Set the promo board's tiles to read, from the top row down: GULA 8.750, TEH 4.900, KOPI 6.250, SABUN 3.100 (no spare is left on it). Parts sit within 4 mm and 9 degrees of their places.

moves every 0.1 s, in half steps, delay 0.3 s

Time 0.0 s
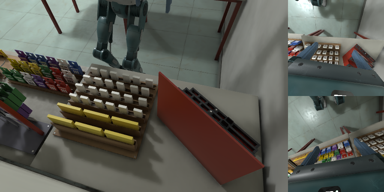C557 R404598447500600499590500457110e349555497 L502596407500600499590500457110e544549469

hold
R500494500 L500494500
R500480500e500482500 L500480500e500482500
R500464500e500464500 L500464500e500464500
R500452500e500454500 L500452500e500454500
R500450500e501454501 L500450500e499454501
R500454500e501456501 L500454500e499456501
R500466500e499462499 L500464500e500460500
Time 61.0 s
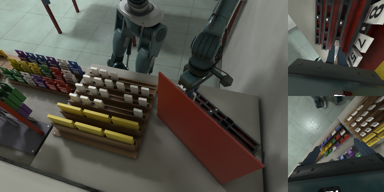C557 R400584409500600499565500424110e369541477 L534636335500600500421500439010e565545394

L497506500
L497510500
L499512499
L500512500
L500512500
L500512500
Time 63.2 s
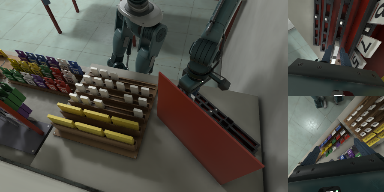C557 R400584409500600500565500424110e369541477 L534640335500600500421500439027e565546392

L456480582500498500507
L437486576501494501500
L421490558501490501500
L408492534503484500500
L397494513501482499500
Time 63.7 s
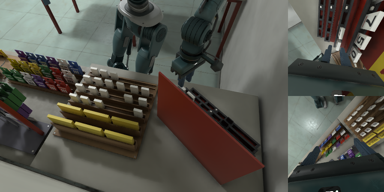C557 R400584409500600500565500424110e369541477 L528631347500600499421500438030e566539400

L392494498500478500500
L392494492501474501500
L392492486501472501500
L392492484500470500500
L395494484499472501500
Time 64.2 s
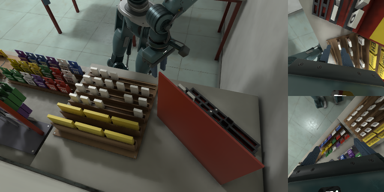C557 R400584409500600500565500424110e369541477 L503629355501600500431500428034e562543390

L399494485499472501500
L398496483500474500500e406652439
L395498484500474500500
L389502484500478500500e383576458
L392510486500482500500e389540467
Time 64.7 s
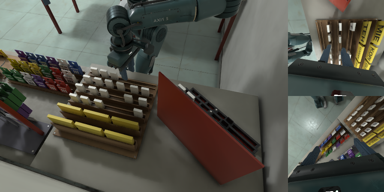C557 R400584409500600499565500424110e369540477 L476627352500600500451500413034e549575369

L395520486499486499500e399516473
L399532485497490500500e407508482
L409552486499494501500e419518493
L423568488e432528502
L446578493e455530507
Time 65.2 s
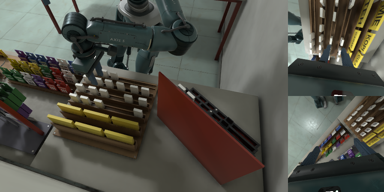C557 R400584409500600500565500424110e369540477 L448628348500600501469501405034e519593358

L469576495
L487562499
L497540500
L500520500
hold
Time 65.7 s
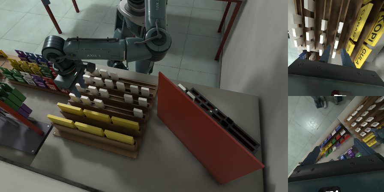C557 R400584409500600500565500424110e369540477 L430644345500600500472500404034e503599358

hold
hold
L501508499
L501516499
L501524501
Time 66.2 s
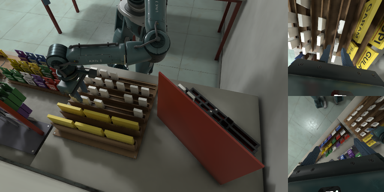C557 R400584409500600500565500424110e369540477 L429650345500600500472500404034e503601359

L501528501
L501524501
L500516500
hold
hold
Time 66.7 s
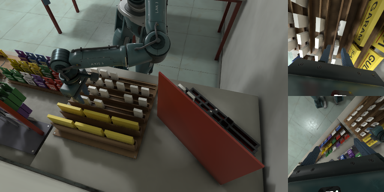C557 R400584409500600500565500424110e369540477 L430655345500600500472500404034e503603360

L500500500500500500466
hold
hold
hold
hold
